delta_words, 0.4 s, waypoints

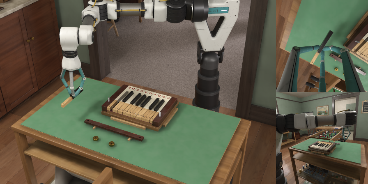R -319 949 1453, -5 100 1, 89 5 -45, 6, tips 0 -15 199, 5 5 197, -4 5 197. Base. Camera 1072, -1 54 84, 100 3 0

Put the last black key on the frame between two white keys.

R right 172 down 2 away 37 cw 1 tipright 1 close 6t500514495i488490494m512490494 B500500500
